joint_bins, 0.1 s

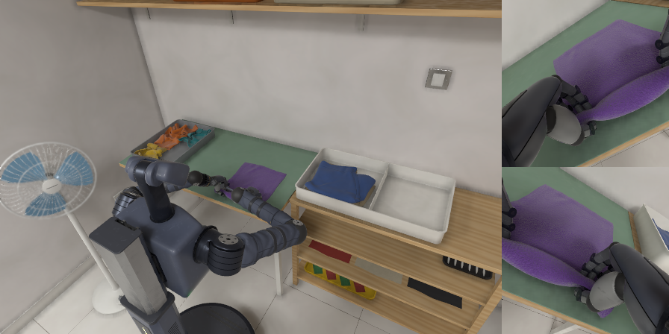R joints 64 20 -83 102 22 -77 88, 557 35 779, 14 19 -97, 99 -2 14, 16, tips 16 32 124, 21 62 125, 4 64 125, -12 59 122, -28 61 109. L joints 39 50 -50 113 32 -61 56, 561 192 778, 13 -19 -97, -99 3 -14, 18, tips 15 -31 124, 21 -63 125, 4 -65 125, -13 -60 122, -28 -62 109. Torso joints 583. Base. Camera -373 -684 1880, 64 47 -60, 53 -84 -9

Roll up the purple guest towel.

129 127 129 126 132 128 126 44 128 128 128 128 128 128 128 128 128 128 128 128 128 128 128 129 127 128 127 130 126 128 52 128 129 128 128 128 128 128 128 128 128 128 128 128 128 128 128 128 128 128
